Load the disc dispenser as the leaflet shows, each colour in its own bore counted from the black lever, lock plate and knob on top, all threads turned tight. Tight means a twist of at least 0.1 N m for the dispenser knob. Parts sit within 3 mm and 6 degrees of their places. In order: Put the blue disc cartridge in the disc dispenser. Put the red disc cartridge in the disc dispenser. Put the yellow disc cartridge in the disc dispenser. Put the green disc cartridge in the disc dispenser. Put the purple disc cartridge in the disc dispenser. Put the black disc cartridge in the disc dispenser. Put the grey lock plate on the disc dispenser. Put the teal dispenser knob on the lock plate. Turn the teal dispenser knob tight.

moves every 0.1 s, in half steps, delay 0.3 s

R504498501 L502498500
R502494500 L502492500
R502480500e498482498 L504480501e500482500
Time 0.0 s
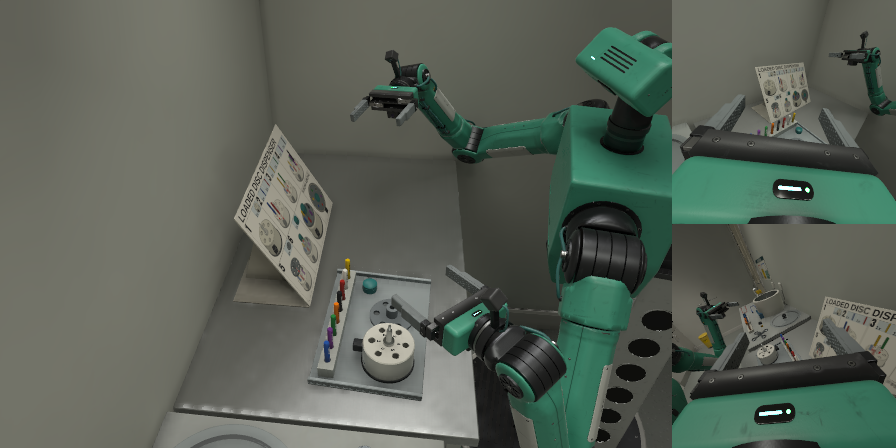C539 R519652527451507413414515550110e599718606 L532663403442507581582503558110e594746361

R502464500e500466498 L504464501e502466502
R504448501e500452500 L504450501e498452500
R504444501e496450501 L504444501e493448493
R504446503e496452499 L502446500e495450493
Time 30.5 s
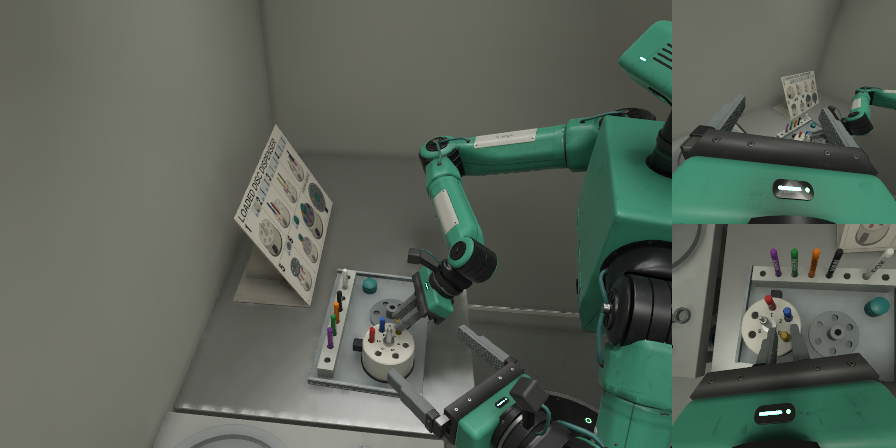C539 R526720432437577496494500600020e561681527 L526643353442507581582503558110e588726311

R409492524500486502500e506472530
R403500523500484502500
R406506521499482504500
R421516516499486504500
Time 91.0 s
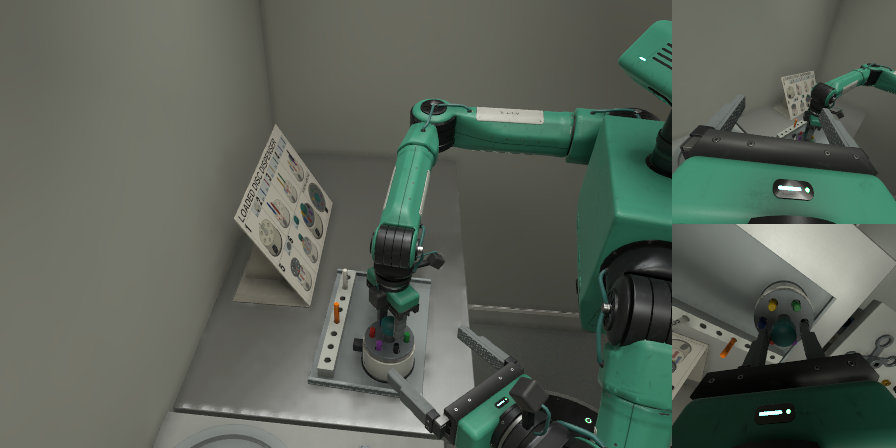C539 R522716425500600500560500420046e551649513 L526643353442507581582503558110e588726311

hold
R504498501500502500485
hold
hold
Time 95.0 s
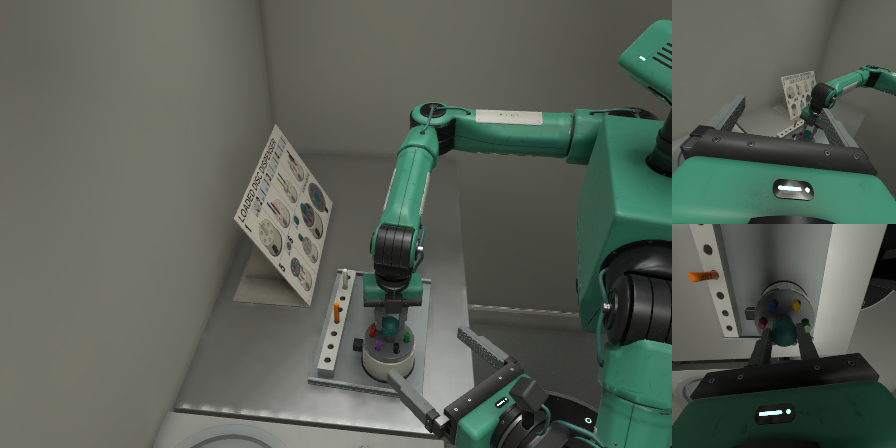C539 R522716426500600500600500500035e551652514 L526643353442507581582503558110e588726311

R502498502500498500500
R504498503500492500500
R504498503500456500500
R502498500500416500500
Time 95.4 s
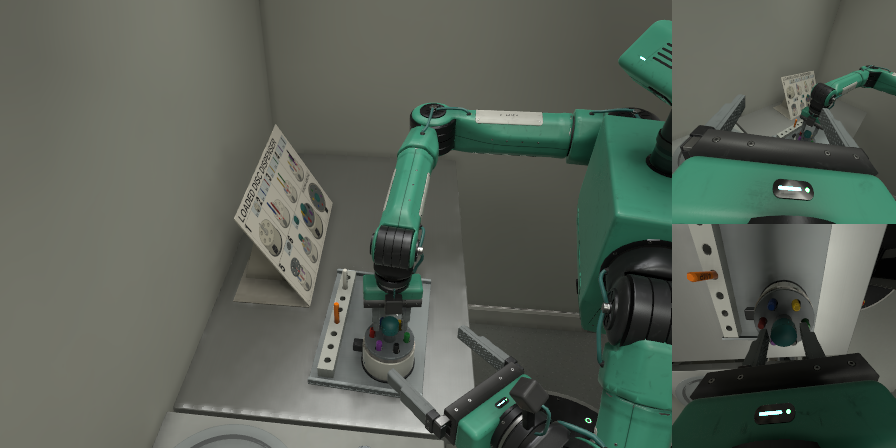C539 R522717425500600500600500500046e551652513 L526643353442507581582503558110e588726311

R502498500500396500500
R502498500500392500500
R502498500500392500500
R502498500500392500500
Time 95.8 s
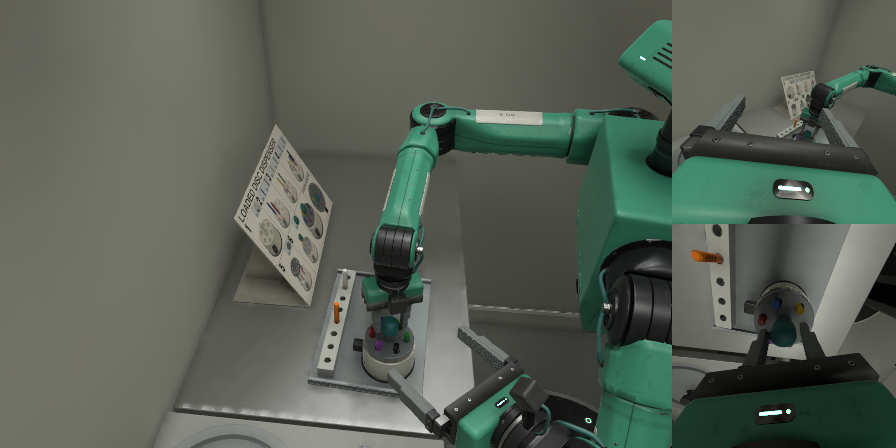C539 R522717426500600500595500530046e551652513 L526643353442507581582503558110e588726311

R504498501498392500500
R504498503498390500500
R502498502500390500500
R502498500500392502500
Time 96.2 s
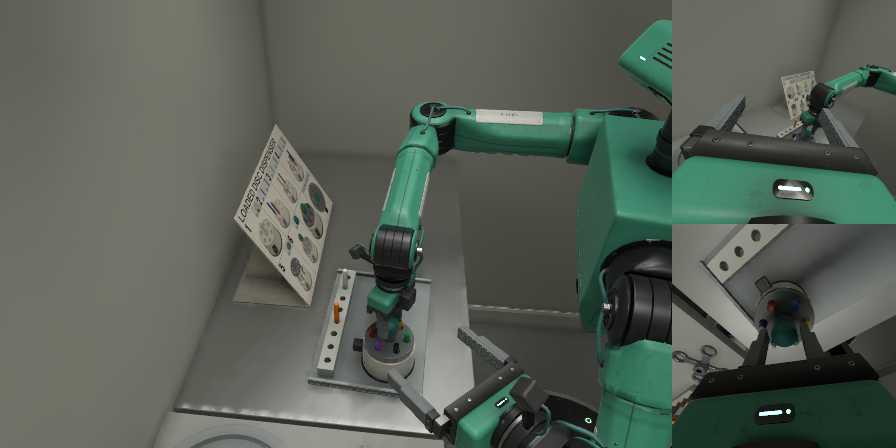C539 R522717425500600501548500588046e551651513 L526643353442507581582503558110e588726311

R502496500498392500500
R504498501498392500500
R502498502500392500500
R502498500500392502500
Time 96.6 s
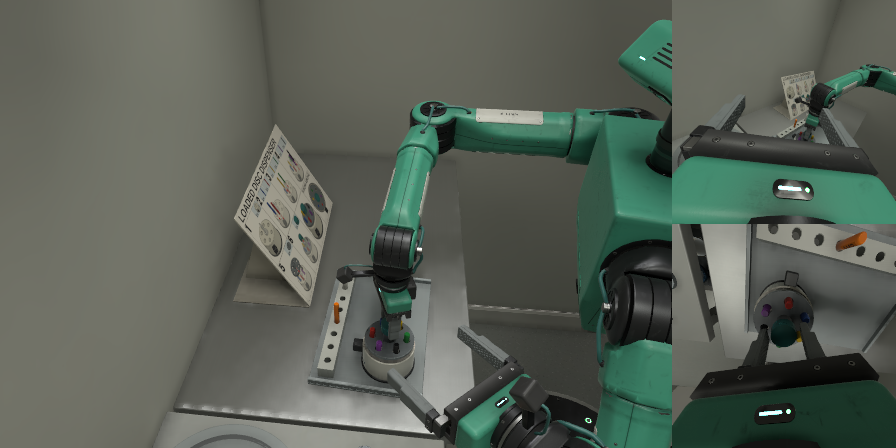C539 R522717426500600500472500596046e551651513 L526643353442507581582503558110e588726311

R502496500500390500500
R504498501500392500500
R504498503500392500500
R502498502500392500500
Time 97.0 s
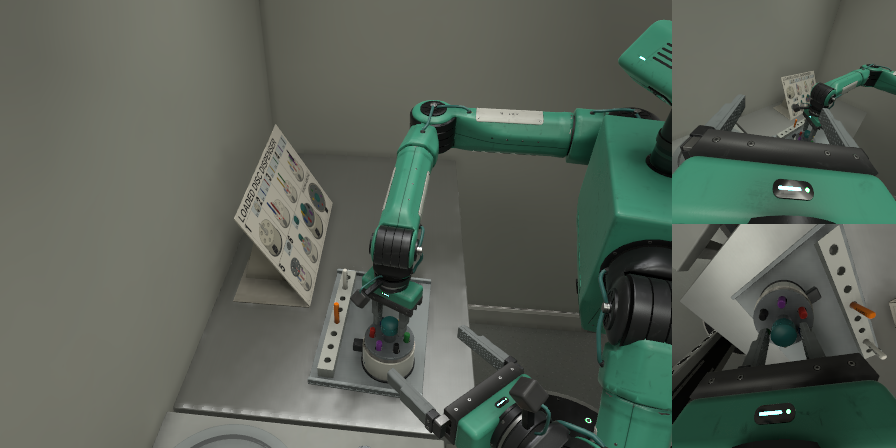C539 R522716426500600500413500549046e551650513 L526643353442507581582503558110e588726311

R502498502500390500500
R502498500498392500500
R502498500498392500500
R502498500500392500500
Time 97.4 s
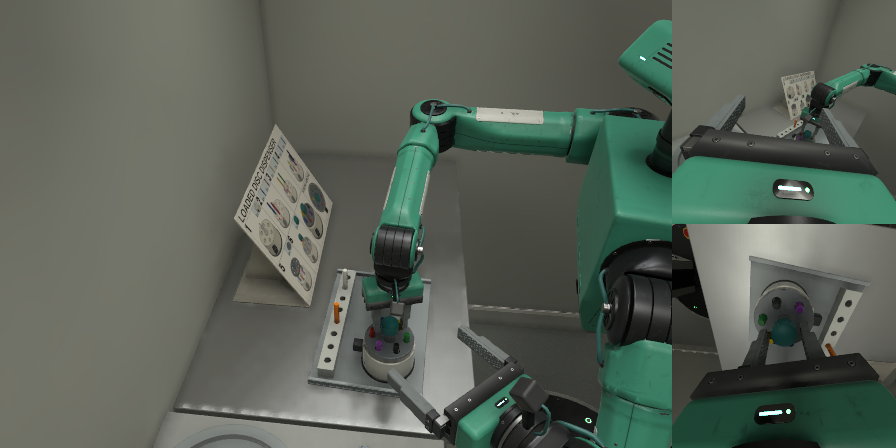C539 R522716426500600500404500473046e551650513 L526643353442507581582503558110e588726311

R504498503500390500500
R504498501500392500500
R502498500500392500500
R502498500500392500500
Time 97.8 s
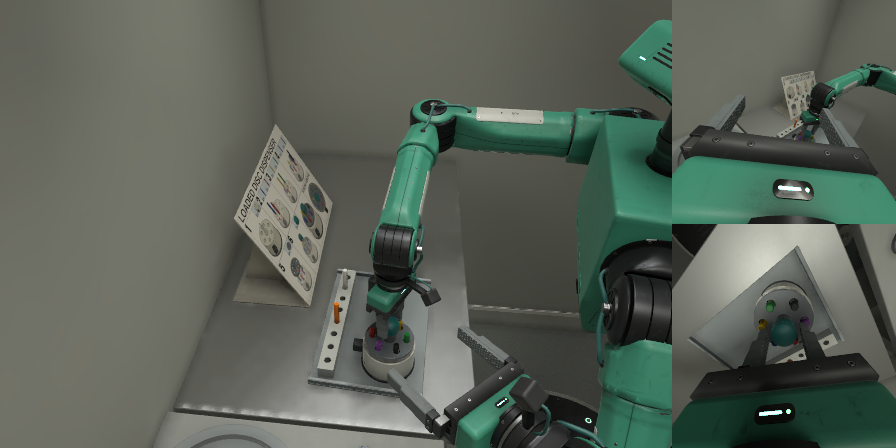C539 R522716425500600500450500413046e551650513 L526643353442507581582503558110e588726311

R502498502500392500500
R504498503500400500500
R504498503500436500500
R502498500500474500500
